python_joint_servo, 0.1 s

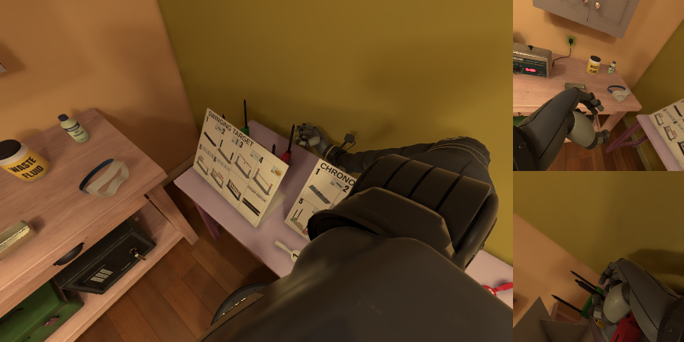R joints -19 69 -28 74 62 50 99, 451 -527 151, 76 65 -3, 65 -76 1, 11, tips 18 28 106, 18 66 108, 6 43 74, -10 40 66, -22 39 59. L joints 19 104 -57 121 48 13 97, 428 331 277, 20 -79 -58, -97 -25 1, 38, tips 15 -20 124, 24 -73 126, 6 -73 125, -10 -40 66, -21 -39 59. Torso joints 770. Base. Head -40 54. Camera 106 -47 710, 44 -37 -81, -64 -76 0
right.servo_j([-0.337, 1.198, -0.480, 1.298, 1.079, 0.872, 1.721])
right.gripper.move(0.011)
right.move_thumb(0.018, 0.028, 0.106)
right.move_index(0.018, 0.066, 0.108)
right.move_middle(0.006, 0.043, 0.074)
right.move_ring(-0.010, 0.040, 0.066)
right.move_little(-0.022, 0.039, 0.059)
left.servo_j([0.324, 1.822, -0.990, 2.114, 0.841, 0.233, 1.689])
left.gripper.move(0.038)
left.move_thumb(0.015, -0.020, 0.124)
left.move_index(0.024, -0.073, 0.126)
left.move_middle(0.006, -0.073, 0.125)
left.move_ring(-0.010, -0.040, 0.066)
left.move_little(-0.021, -0.039, 0.059)
torso.move(0.770)
base.move(0.000, 0.000, 0.000)
head.move(-0.700, 0.950)

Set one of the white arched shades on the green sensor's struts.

right.servo_j([-0.378, 1.263, -0.433, 1.338, 1.076, 0.947, 1.676])
right.move_index(0.018, 0.066, 0.107)
right.move_middle(0.006, 0.043, 0.073)
right.move_little(-0.021, 0.039, 0.059)
left.servo_j([0.321, 1.821, -0.986, 2.112, 0.839, 0.232, 1.693])
left.move_thumb(0.014, -0.020, 0.124)
